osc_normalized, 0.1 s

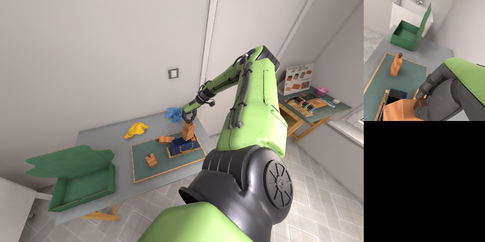R 400 -468 314, -8 10 -99, 69 72 1, 8, tips 16 35 124, 24 59 126, 6 57 125, -10 43 56. Base. Head -49 49. Camera 101 -59 881, 44 -50 -75, -75 -66 0

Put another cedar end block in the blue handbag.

[0.027, 0.064, -0.009, 0.011, 0.029, -0.093, 1.00, 0.000, 0.000, 0.000, 0.000, 0.000, 0.000, 0.000, 0.000, 0.000, 0.000, 0.000, 0.000, 0.000, 0.000, 0.000, 0.000, 0.000]
